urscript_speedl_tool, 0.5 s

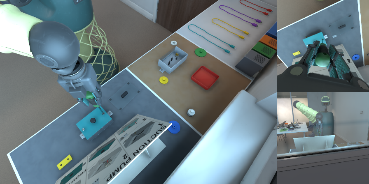R -161 426 202, 1 100 -1, 100 -1 9, 31. Camera 645, -1 89 46, 100 1 0

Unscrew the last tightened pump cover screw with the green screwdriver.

speedl(in_tool([0.000, 0.002, -0.021, 0.01, -0.01, 0.50]), a=5)
rq_move(207)
